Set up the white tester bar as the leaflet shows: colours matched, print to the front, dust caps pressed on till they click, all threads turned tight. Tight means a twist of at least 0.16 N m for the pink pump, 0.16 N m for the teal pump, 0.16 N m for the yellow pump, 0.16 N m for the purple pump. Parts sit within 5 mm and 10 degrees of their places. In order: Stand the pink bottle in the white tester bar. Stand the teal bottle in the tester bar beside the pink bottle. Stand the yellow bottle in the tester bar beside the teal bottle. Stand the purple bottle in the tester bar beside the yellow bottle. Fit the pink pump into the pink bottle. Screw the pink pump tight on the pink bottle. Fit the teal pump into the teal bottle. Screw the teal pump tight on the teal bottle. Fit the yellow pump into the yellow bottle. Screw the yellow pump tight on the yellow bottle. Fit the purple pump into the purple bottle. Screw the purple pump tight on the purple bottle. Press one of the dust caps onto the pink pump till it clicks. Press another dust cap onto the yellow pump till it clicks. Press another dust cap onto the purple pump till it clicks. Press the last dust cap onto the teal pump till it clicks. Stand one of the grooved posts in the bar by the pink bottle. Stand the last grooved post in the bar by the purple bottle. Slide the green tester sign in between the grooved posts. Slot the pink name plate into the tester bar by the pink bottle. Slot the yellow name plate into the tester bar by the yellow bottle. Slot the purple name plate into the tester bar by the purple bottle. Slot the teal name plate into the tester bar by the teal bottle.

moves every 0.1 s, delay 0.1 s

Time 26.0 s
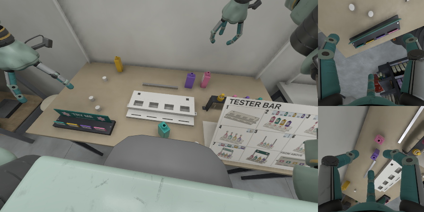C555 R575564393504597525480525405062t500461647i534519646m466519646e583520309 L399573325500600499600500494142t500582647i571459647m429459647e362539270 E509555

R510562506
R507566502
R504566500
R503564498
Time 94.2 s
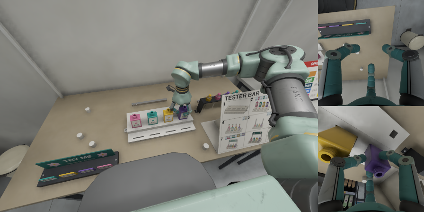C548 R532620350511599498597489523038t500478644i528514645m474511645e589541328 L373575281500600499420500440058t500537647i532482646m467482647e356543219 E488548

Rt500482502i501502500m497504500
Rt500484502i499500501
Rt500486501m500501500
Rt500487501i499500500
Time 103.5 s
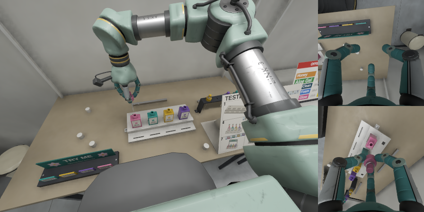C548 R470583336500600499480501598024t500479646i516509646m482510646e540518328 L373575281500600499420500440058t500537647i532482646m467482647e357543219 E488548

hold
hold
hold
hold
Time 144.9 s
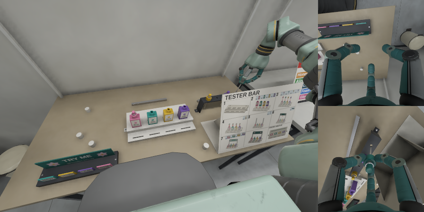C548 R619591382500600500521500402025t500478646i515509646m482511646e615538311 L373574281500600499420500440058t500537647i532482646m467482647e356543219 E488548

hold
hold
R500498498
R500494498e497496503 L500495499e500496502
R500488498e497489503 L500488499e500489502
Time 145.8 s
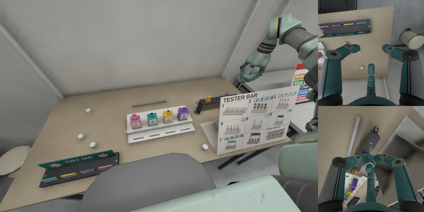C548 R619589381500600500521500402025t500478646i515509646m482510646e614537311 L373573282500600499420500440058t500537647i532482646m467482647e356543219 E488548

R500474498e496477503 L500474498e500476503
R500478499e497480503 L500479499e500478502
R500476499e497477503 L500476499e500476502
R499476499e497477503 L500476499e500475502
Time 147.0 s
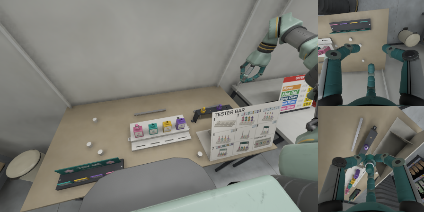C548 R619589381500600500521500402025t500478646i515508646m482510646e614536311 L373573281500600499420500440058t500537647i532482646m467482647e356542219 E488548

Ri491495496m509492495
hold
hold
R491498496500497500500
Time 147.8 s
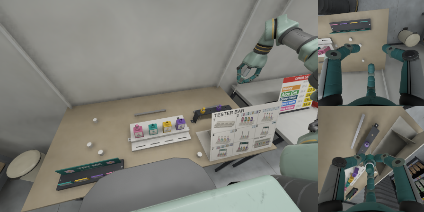C548 R613590379500600500529500404025t500478646i515509646m481510646e616537309 L373573281500600499420500440058t500537647i532482646m467482647e356543219 E488548

R433500477500464500500t500511495i490493494m512492494
R430499477500458500500t500512495i488492494m513491494
R430500477500455501500t500513494i486491492m515490492
R432500478499453501500i487491493
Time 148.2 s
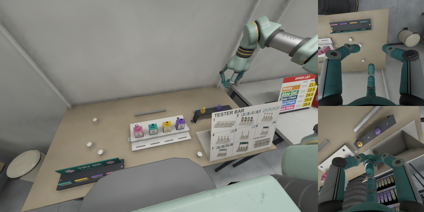C548 R589590372501600500567500426024t500478646i515509646m481510646e618536307 L373573281500600499420500440058t500537647i532482646m467482647e356543219 E488548

R435500478499452501500
R437499479499452501500
R439499480500452501500
R441500480500452501500
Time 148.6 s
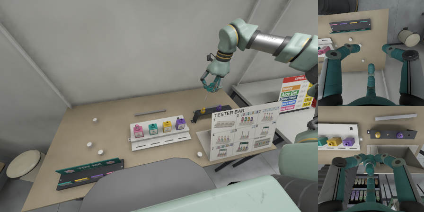C548 R564591364501600500598499479024t500478646i515509646m481510646e612534312 L373574281500600499420500440058t500537647i532482646m467482647e356542219 E488548

R441500480500452501500
R441500480499452501500
R441500480500452500500
R440500480500452500500
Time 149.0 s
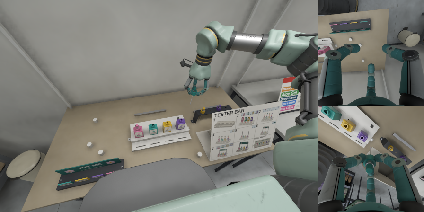C548 R542591357500600500592500540024t500478646i515509646m481510646e602531320 L373573281500600499420500440058t500537647i532482646m467482647e356543219 E488548

R439500479500452501500
R437500479499452501500t500512495i489492494m513491493
R436500478500453501500t500509496i492494496m510493495
R439500480500458501500t500510496i490493495m512492494
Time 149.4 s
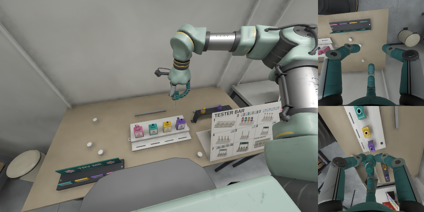C548 R519592350500600500551500586024t500478646i515509646m481510646e586528327 L373574281500600499420500440058t500537647i532482646m467482647e357543219 E488548

R447502482500465501500t500509496i492494496m510493495
R458506486500473500500
R469512488500479500500
R480521492500482501500
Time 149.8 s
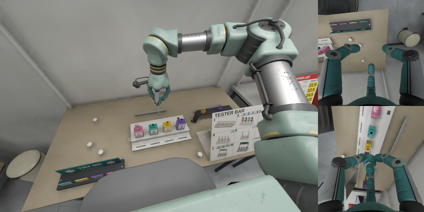C548 R498593343500600500505500600025t500478646i516509646m481510646e568527332 L373574281500600499420500440058t500537647i532482646m467482647e357542219 E488548

R488529495500482501500
R495539497500482501500
R499544498500482500500
R501540499500488500500
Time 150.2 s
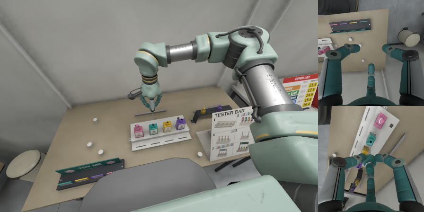C548 R492603341500600500481500598025t500478646i516508646m481510646e561533334 L373573281500600499420500440058t500537647i532482646m467482647e357542219 E488548

R501529499500494500500
R502515499
hold
hold
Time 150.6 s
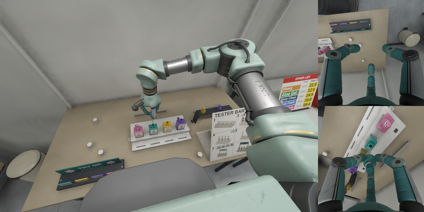C548 R492616341500600499471501596025t500478646i516508646m481510646e560540335 L373574281500600499420500440058t500537647i532482646m467482647e357542219 E488548

hold
R501499499
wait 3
R502499499
hold
hold
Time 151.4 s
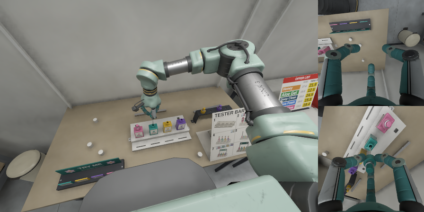C548 R492616341500600500471500596025t500478646i516508646m481510646e560540335 L373574281500600499420500440058t500537647i532482646m467482647e357542219 E488548

R501501499
R501503499501500501500
R501506499
R501509499
R501519499
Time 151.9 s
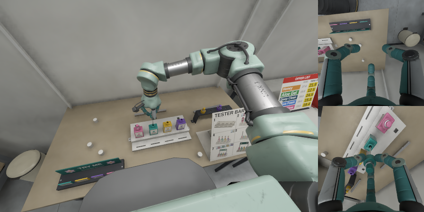C548 R492617341500600500471499596025t500478646i516508646m481510646e560541335 L373574281500600499420500440058t500537647i532482646m467482647e357542219 E488548

R501530499
R502539499
R502540499
R501533499
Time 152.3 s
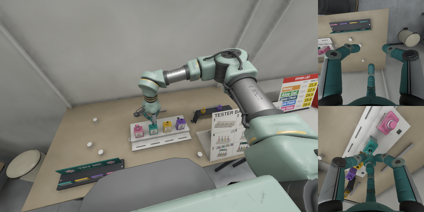C548 R492628341500600500471500596025t500478646i516508646m481510646e559548336 L373574281500600499420500440058t500537647i532482646m467482647e357542219 E488548

R501522499
R501510499
hold
hold
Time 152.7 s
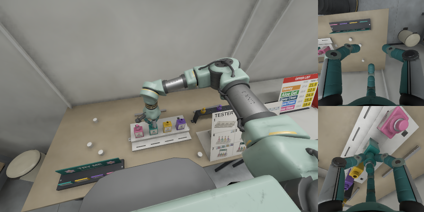C548 R492638341500600500471500596025t500478646i516508646m481510646e558554336 L373574281500600499420500440058t500537647i532482646m467482647e357542219 E488548

hold
hold
hold
R502498499
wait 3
R500500499500500499500
R499501500
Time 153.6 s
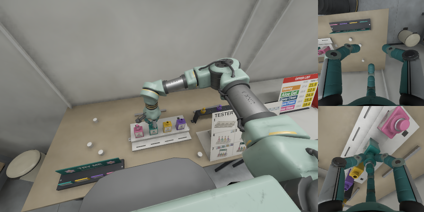C548 R492638341500600500471499596025t500478646i516508646m481510646e559554336 L373574281500600499420500440058t500537647i532482646m467482647e357542219 E488548

R499502499
R501504499
R502505499t499510496i493495497m510492495
R502505499
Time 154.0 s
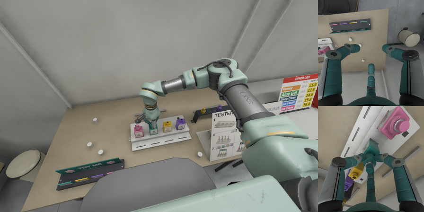C548 R491639341501600500471500596025t500478646i516508646m481510646e557555336 L373574281500600499420500440058t500537647i532482646m467482647e357542219 E488548

hold
hold
R501500500500516500500t499512495i489493494m512490493e501510499
R501500500500532500500t499513494i488492493m514489492
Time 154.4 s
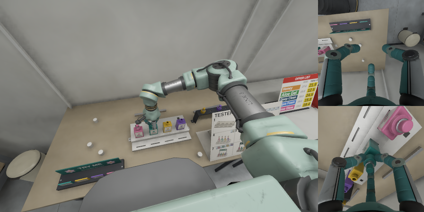C548 R492640341500600500471500596025t500478646i516509647m481510646e557556336 L373573281500600499420500440058t500537647i532482646m467482647e357542219 E488548

R502500500500548500500i487491493
R502500500500555500500t499512495i490493495m512490493
R503500500500559500500t499510496i492495496m510491494
R503500500500560500500t499512495i490494495m512490493
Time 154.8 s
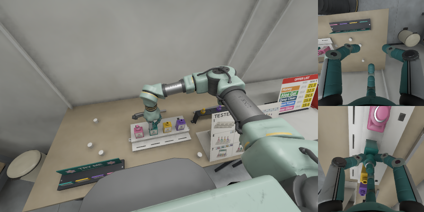C548 R492641342501600500522500598024t500478646i516508646m482510646e559562336 L373575281500600499420500440058t500537647i532482646m467482647e357543219 E488548

R503500500500560500500t499513495i488492494m513489493
R503500500500560500500t499514494i487492493m514489492
R503500499501560500500
R503500499501560500500t499513494
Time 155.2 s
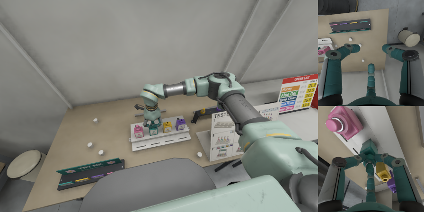C548 R492641342500600499583500555024t500478646i515508646m482510646e560567335 L373575281500600499420500440058t500537647i532482646m467482647e357543219 E488548

R503500498500560500500e503521496
R503500498500560500500
R502500498500560500500
R502499498500560500500
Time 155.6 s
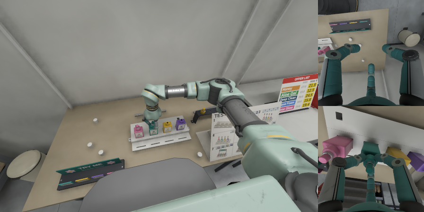C548 R493641342500600499598500481024t500478646i515508646m482510646e562573333 L373574281500600499420500440058t500537647i532482646m467482647e357543219 E488548

R502500498500560500500
R502500498500560500500e499522493
R501500497500560500500e498517495
R501500497500560500500e498510497
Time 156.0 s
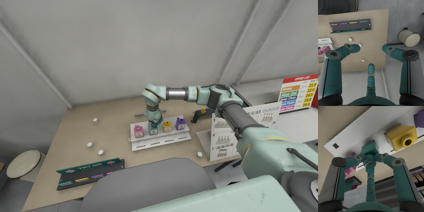C548 R493641341499600499558500418024t500478646i515508646m482510646e563580331 L373574281500600499420500440058t500537647i532482646m467482647e357543219 E488548

R501500497500559500500e497504499
R501499498500559500500e497501500
R500500498500560500500e497500500
R500500498500560500500e496501500
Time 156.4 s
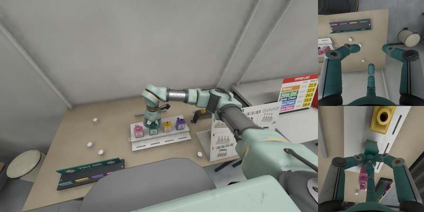C548 R493641341499600500495500400024t500478646i515508646m482510646e563582331 L373574281500600499420500440058t500537647i532482646m467482647e357543219 E488548

R500500499500560500500e496502500
R500500499500559500500e496501500
R500500499500555500500e496499501
R500500499500547500500e496498501
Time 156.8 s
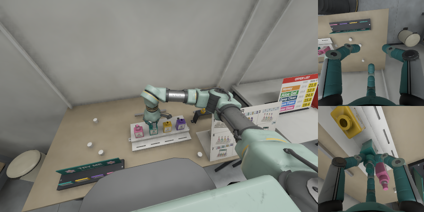C548 R492641340499600500421500439024t500478646i515508646m482510646e563582331 L373574281500600499420500440058t500537647i532482646m467482647e357543219 E488548

R501500499500530500500
hold
R501499499500503500500
hold
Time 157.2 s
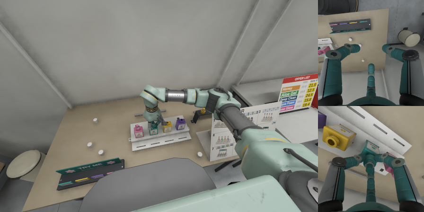C548 R492641340500600501402500479024t500478646i515508646m482510646e562582331 L373574281500600499420500440058t500537647i532482646m467482647e357543219 E488548

hold
Rt500507497i494496497m507494496
Rt500501500i499500500m501500500
Rt500499500i501501500m499501500
Rt500497500i502501500m498501500
Rt500496500i503501500m497501500
Rt500496500i503501500m497501500
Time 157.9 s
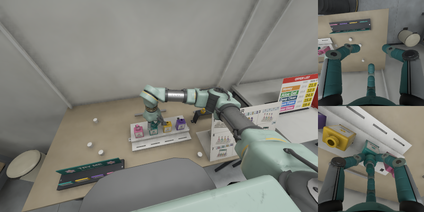C548 R492641340500600501402500479028t500476646i517510646m480512646e562582331 L373574281500600499420500440058t500537647i532482646m467482647e357543219 E488548

Rt500499500
Ri505503500
Rt500500501m499501500
Ri504503500m499501500
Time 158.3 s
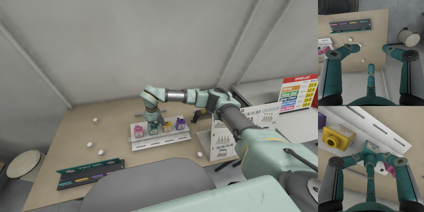C548 R492641340500600501402500479035t500474646i520511646m477513646e562582331 L373574281500600499420500440058t500537647i532482646m467482647e357543219 E488548

R502498500500492500500t500499500
R502497502499476500500t500499500
R502497502499460500500
R502497501499449500500m499500500
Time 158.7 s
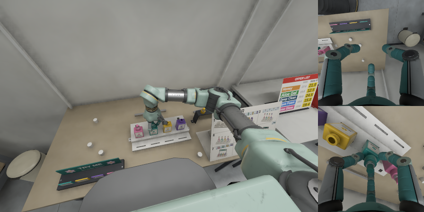C548 R492641341500600500405500468039t500473647i524514646m477514646e562581331 L373574281500600499420500440058t500537647i532482646m467482647e357543219 E488548

R502498500500443500500
R501498499500441500500
R501499499500440500500
R501499499500440500500
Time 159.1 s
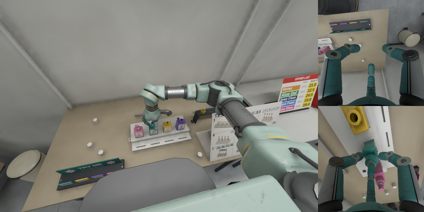C548 R492641341500600500448500415040t500472647i524514647m476514646e562574333 L373574281500600499420500440058t500537647i532482646m467482647e357543219 E488548

R501499499500440500500
R501498499500441500500
R501498499500441500500
R502498499500441500500
